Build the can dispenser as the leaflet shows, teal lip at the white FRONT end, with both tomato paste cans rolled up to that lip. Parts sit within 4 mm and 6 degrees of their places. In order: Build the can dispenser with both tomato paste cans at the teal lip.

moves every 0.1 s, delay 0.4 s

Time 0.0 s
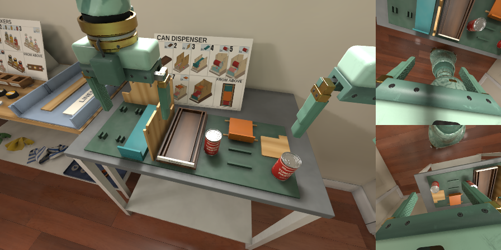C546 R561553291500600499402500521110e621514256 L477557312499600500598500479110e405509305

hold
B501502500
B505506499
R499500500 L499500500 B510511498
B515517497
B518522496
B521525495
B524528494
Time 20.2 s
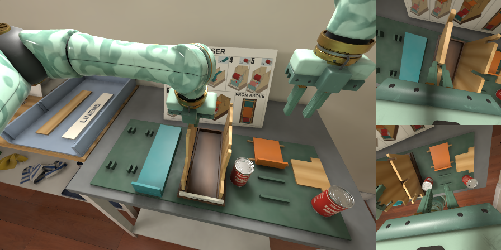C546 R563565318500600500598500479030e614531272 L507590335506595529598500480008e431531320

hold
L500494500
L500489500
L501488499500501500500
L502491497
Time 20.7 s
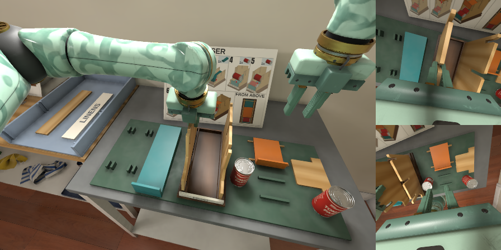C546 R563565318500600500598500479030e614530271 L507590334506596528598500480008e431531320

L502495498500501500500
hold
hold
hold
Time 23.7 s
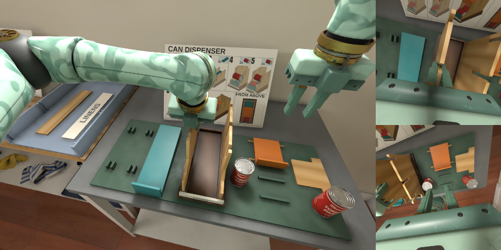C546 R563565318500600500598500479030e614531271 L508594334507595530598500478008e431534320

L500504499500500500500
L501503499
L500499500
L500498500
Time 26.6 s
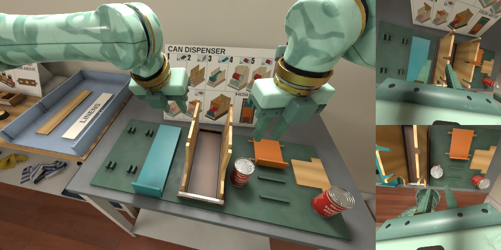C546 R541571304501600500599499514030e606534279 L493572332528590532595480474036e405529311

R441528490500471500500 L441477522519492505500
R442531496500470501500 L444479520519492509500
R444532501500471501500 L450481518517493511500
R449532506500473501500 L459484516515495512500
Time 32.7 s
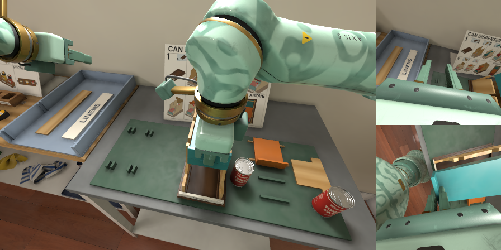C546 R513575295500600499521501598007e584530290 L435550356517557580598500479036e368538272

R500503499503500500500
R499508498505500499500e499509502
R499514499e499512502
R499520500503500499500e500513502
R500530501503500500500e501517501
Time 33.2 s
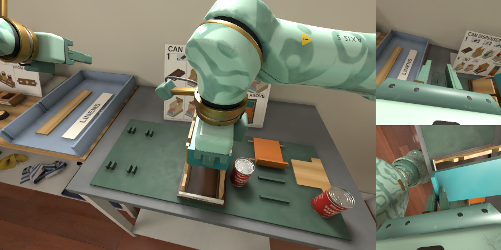C546 R513575296500600500521500598007e584530290 L435550356517557580598500479036e368538272

R500539501504500500500
R500544501
R500545500503500499500
R501540500503500500500
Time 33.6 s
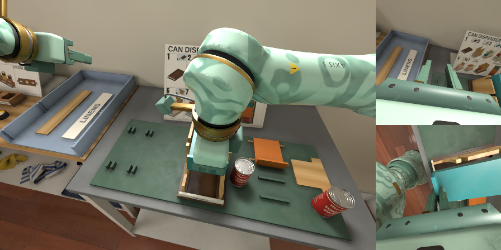C546 R512583295501600504521496598007e584534291 L435550356517557580598500479036e368538272

R500531500503500502500
R500521500
R501514500502500502500
R500506500
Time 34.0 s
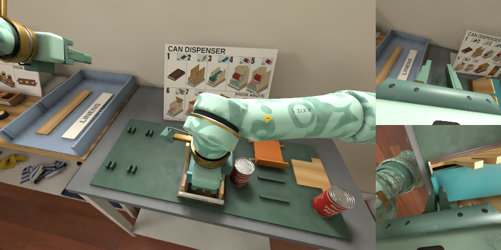C546 R512601296501600506521493598007e584545291 L435550356517557580598500479036e368538272

R500501500
hold
hold
hold
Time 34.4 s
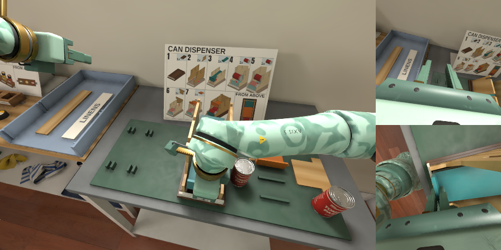C546 R512611296498600508521493598007e585552290 L435550356517557580598500479036e369538272

hold
R500500500501501502500
R501501499500501503500
R501501499500500504500
R500501500501500503500
R500502500
R500503500
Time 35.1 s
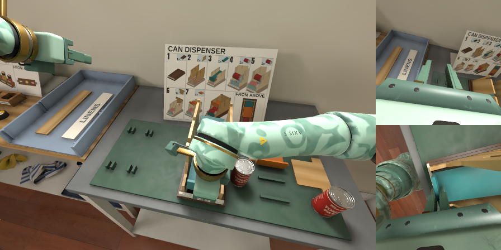C546 R512611296496600508521493598007e586553289 L435550356517557580598500479036e369538272

R500503500501500500500
R501502499
R503500499
R503500499501500499500
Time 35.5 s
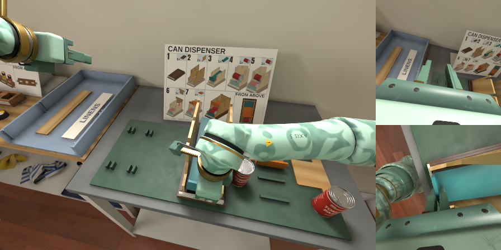C546 R512612295492599506522495598007e588555288 L435550356517557580598500479036e368538272

R501501499501500497500
R500502499501501495500
R500503500500501494500
R500502499500501495500
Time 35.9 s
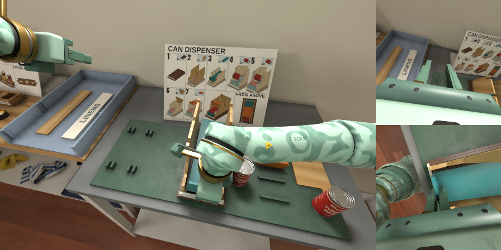C546 R513613295492599506522496598007e589556287 L435550356517557580598500479036e368538272

R499502499
R499502498501501498500
R499502498
R499501498500500499500
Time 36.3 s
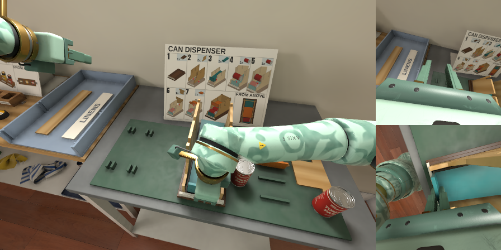C546 R513615295497600505521495598007e586555289 L435550356517557580598500479036e369538272

R499502500497501500500
R500503500496501501500
R500503501498500501500
R501502501500500500500
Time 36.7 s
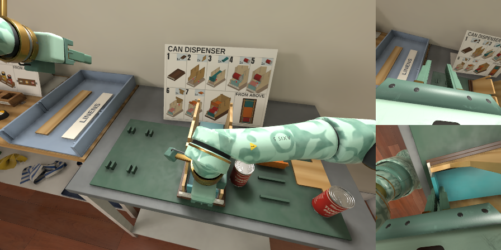C546 R512616295501600505521495598007e584555290 L435550356517557580598500479036e368538272

R500502501
R500502500
R500503500
R500504500
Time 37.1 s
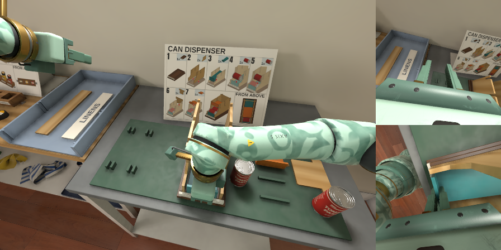C546 R512617295500600499522501598007e584557289 L435550356517557580598500479036e368538272

R500499500501500500500
hold
hold
hold
hold
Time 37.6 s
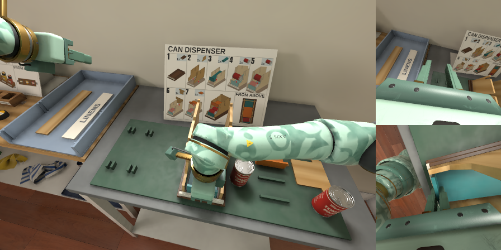C546 R512618295500600500522500598007e584557290 L435550356517557580598500479036e368538272

hold
R500499499500500500500
R500501499499500501500
R500503498497500502500
R500505498
R500507498
R501509498
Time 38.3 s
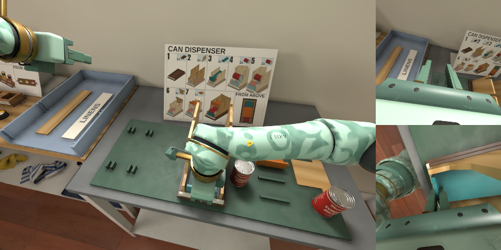C546 R512618295500600500522500598007e584557289 L435550356517557580598500479036e368538272

R500499500501500499500
R500499500501500499500
hold
hold
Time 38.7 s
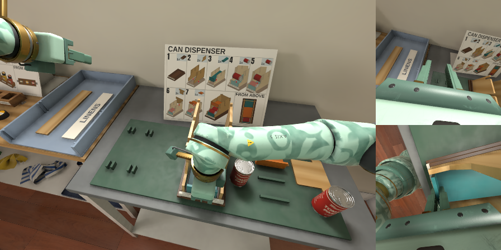C546 R512618295499600499522501598007e584557289 L435550356517557580598500479036e368538272

hold
hold
R500500500500500501500
R500503499499500503500
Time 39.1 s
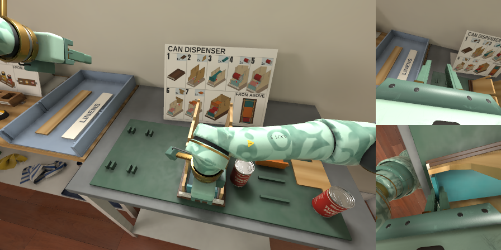C546 R512618295499600500521500598007e584557289 L435550356517557580598500479036e368538272

R500505499499500503500
R500506499
R500508499
R500510499
R500499500501500500500
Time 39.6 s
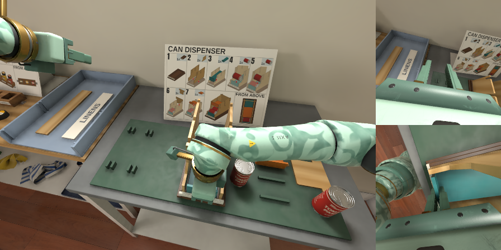C546 R512618295498600500522501598007e585557289 L435550356517557580598500479036e369538272

R500499499499500500500
R500499500
hold
hold
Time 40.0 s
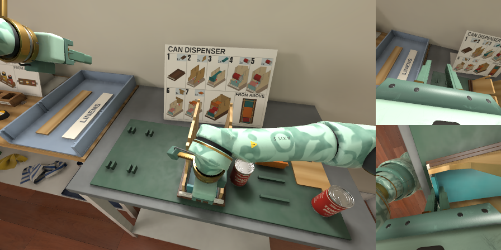C546 R512618296496600500521500598007e585558289 L435550356517557580598500479036e368538272

hold
R501493499499500501500
R501487500
R500484501
R500485501503501501500
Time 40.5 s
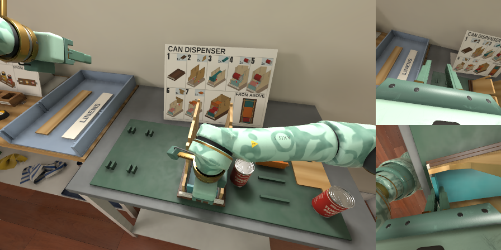C546 R512618295496600500521501598007e585558289 L435550356517557580598500479036e368538272

R500489500504501503500
R501493501504500504500
R501496501503500503500
R500498500
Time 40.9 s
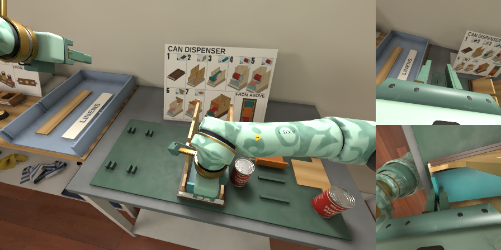C546 R512614295495600498521503598007e586556289 L435550356517557580598500479036e368538272

hold
hold
hold
hold
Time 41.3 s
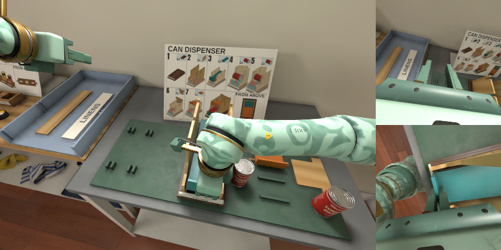C546 R512611295490600501522501598007e589555288 L435550356517557580598500479036e368538272

hold
R500499500
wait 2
R500500500503500500500
R500500500504500501500
R501500499504499501500
R501500499504499501500
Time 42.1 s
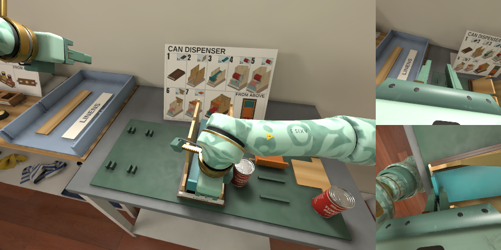C546 R512611295490600501522501598007e589555288 L435550356517557580598500479036e368538272

R500501499504500501500
R500502500503500500500
R500502500
R500503500
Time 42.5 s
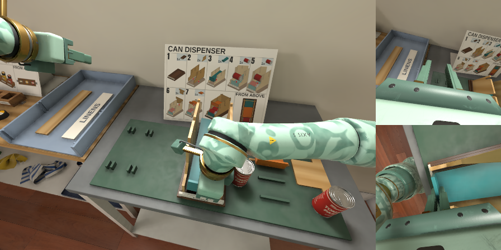C546 R512612295489599505521497598007e590556287 L435550356517557580598500479036e368538272

R501502499
R503500499
R503500499501500499500
R501501500501500497500
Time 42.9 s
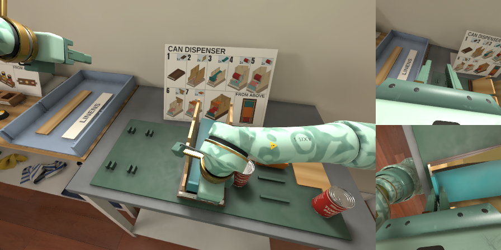C546 R512613295489599507521496598007e590556287 L435550356517557580598500479036e368538272

R500503500501500495500
R500503500500501495500
R500502499500501496500
R499501498501500497500
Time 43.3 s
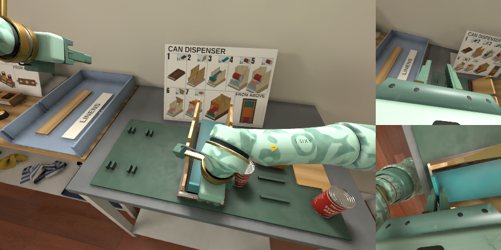C546 R513614295489599507521496598007e591557286 L435550356517557580598500479036e369538272

R499502497501500498500
R499502498
R499502499500500499500
R499502499498500500500
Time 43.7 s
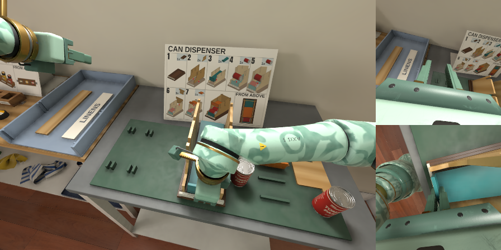C546 R512615295495600506521496598007e587556288 L435550356517557580598500479036e369538272

R499503500497500501500
R500502500497500501500
R500502500
R500502500
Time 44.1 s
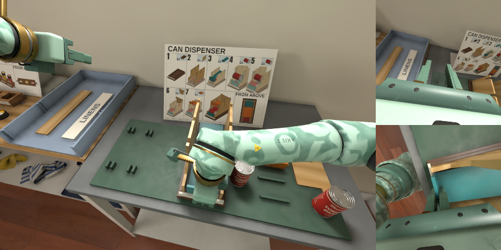C546 R512617294497600504521497598007e586556289 L435550356517557580598500479036e368538272

R500503500
R500504500
R500499500501500500500
hold
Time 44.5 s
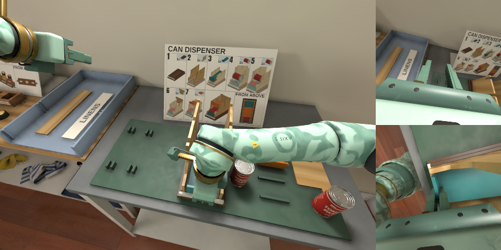C546 R512618295496600501521500598007e586557289 L435550356517557580598500479036e368538272

hold
hold
hold
hold
hold
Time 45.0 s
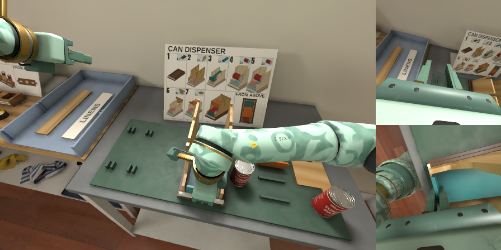C546 R512618295496600501521500598007e585557289 L435550356517558580598500479036e368538272

R500500500499500501500
R501501501498500501500
R501502501497500502500
R501503501
R501505500496501502500
R501507500
R501509500
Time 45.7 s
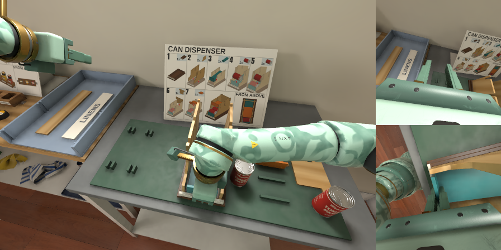C546 R512618295496600500521501598007e586557289 L435550356517557580598500479036e369538272

R500499501501500500500
hold
hold
hold
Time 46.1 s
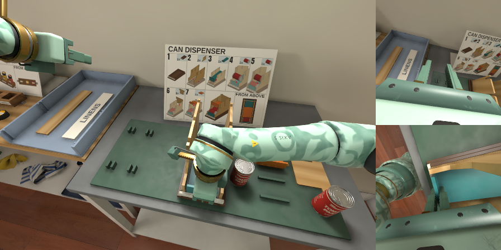C546 R512618295496600499521501598007e586558289 L435550356517557580598500479036e369538272

hold
hold
R500500499499500500519
hold
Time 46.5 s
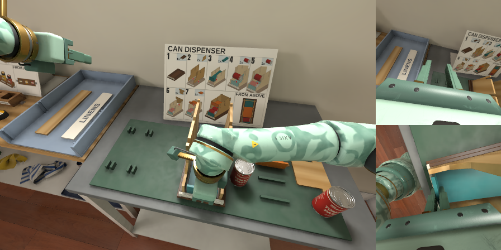C546 R512618295496600500521501598007e586557289 L435550356517557580598500479036e368538272

hold
hold
hold
hold
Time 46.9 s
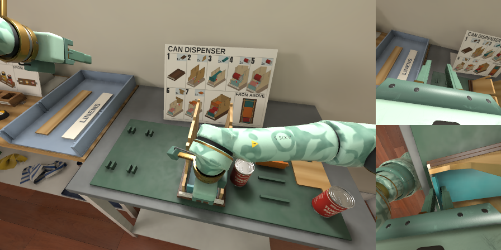C546 R512618295496600500521501598026e586557289 L435550356517557580598500479036e368538272

R501490501500500500540
R501477501500500500540
R500459500500500500533
R500447499
R500439499
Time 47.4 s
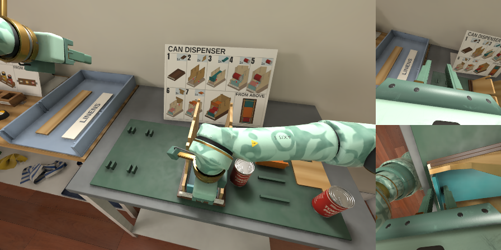C546 R512618295496600499521501598025e586557289 L435550356517557580598500479036e369538272

R501436500499500501500
R503440501496499503500e504470498
R507449503492498506500e513481494
R514465507486496512500e524499490
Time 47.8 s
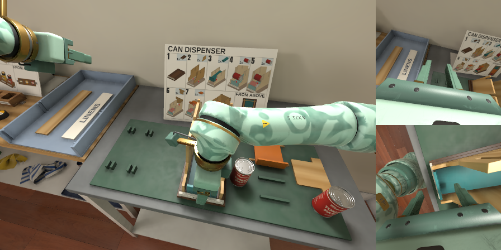C546 R512603295496600500521501598076e586547290 L435550356517557580598500479036e368538272

R521479510481495518500e532516486
R529491511479495522500e537529482
R534495510480496525500
R540496508483498528500
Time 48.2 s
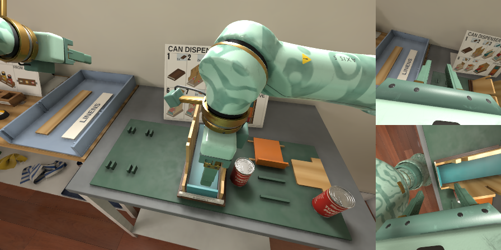C546 R513578296491599495520507598076e589535289 L435550356517557580598500479036e369538272

R546496506487500529500
R552496504491502530500
R557495501495504531500
R560495497499507530500
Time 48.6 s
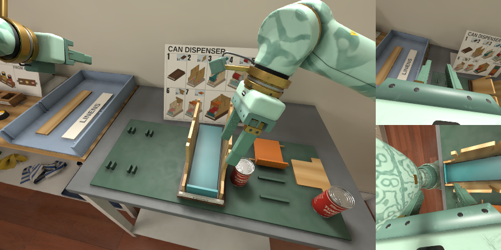C546 R524572300463587467506537593076e603544281 L435550356517557580598500479036e368538272

R561495494502509528500
R561496491505511525500
R561496488508512521500
R561497485511513518500
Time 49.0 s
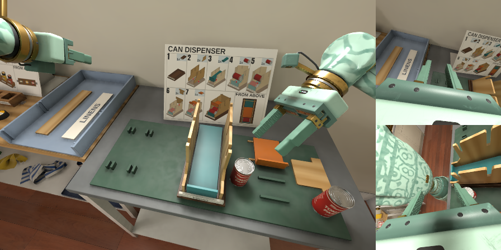C546 R545570302430558459489548587076e620555264 L435550356517557580598500479036e368538272

R560497483513514516500
R560498482514515514500
R559499481515516511500
R553508481514515509500
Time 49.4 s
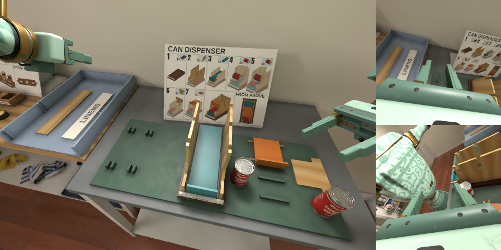C546 R571568298408530476487536593076e631559240 L435550356517557580598500479036e368538272

R545519483512513507500
R532537488508509505500
R519552493504505503500
R507562497502502502500
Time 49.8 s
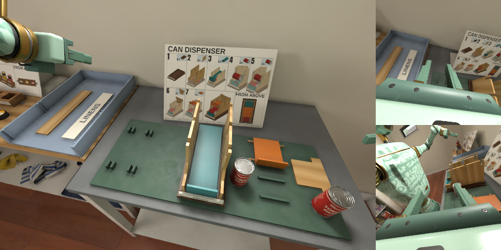C546 R596567291401513502504514599076e636553219 L435550356517557580598500479036e368538272

R501563498e493530517
R498555499499499500500
R497545499
R497532499
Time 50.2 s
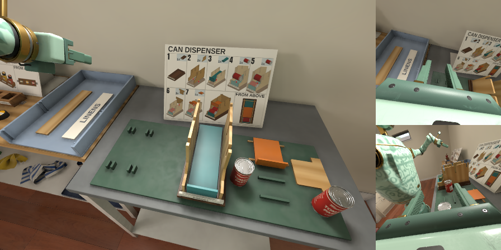C546 R611580285402504518518501598076e636554214 L435550356517557580598500479036e368538272

R499521499
R500510500
hold
hold
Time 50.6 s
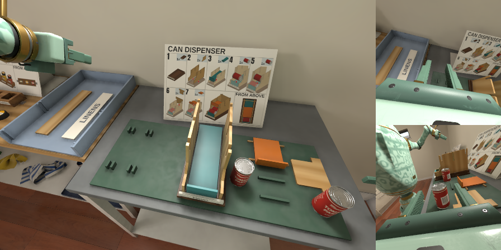C546 R612603285402503518518501598076e633566221 L435550356517557580598500479036e368538272

hold
hold
R490500501
R481501501
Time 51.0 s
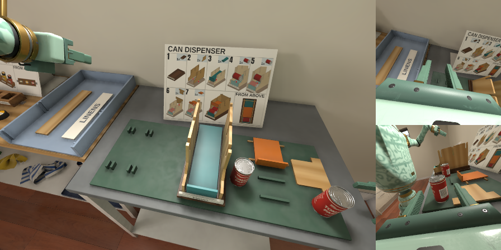C546 R611609285402503518518501598076e632569223 L435550356517557580598500479036e368538272

R480501501501500499500
R484501501
R484502502
R483504502
R481505503
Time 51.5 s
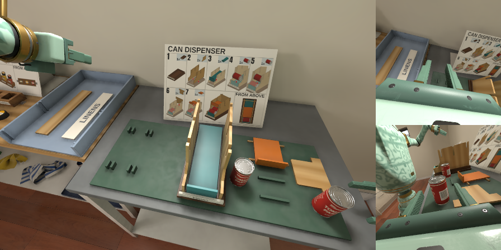C546 R607609285402503518518501598076e632569222 L435550356517557580598500479036e368538272

R480505503
R483504502
R487503502
R493501501
